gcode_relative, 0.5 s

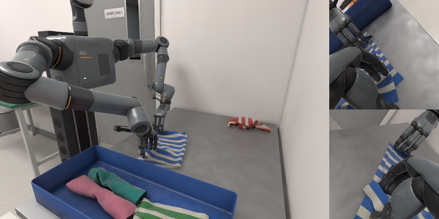R 444 -56 827, -1 4 -100, -28 96 4, 44, tips 17 14 124, 26 73 124, 6 76 124, -15 76 121. L 374 178 829, 1 -3 -100, -18 98 -3, 56, tips 17 -10 124, 27 -82 125, 6 -82 125, -16 -82 121. Base. Camera 855 -631 1260, -46 83 -32, 88 48 0

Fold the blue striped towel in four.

T1 G91 G1 X21.7 Y-6.3 Z31.1 A0.0 B0.0 C0.0 S58.3
T1 M100 (thumb) -0.8 -17.3 0.7
T1 M100 (index) 1.6 15.3 0.8
T1 M100 (middle) 0.0 11.3 0.8
T1 M100 (ring) -0.8 10.4 0.1
T2 G91 G1 X14.1 Y20.2 Z31.5 A0.0 B0.0 C0.0 S57.4
